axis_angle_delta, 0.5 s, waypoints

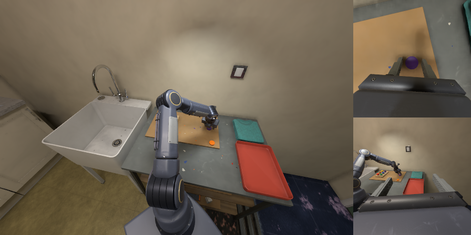R 336 -287 1225, 57 81 -10, 82 -57 5, 110. L 578 439 837, 36 17 -92, 42 -91 0, 51. Base. Head 56 43. Camera 19 69 1506, 41 61 -68, 83 -56 0

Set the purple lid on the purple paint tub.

right position: -0.1 0.0 0.0; rotation: 0.36 -0.93 0.11 0.1
left position: 0.0 0.0 -0.8; rotation: -0.33 0.94 0.00 0.1; gripper: 1.1
base: 0.0 0.0 0.0
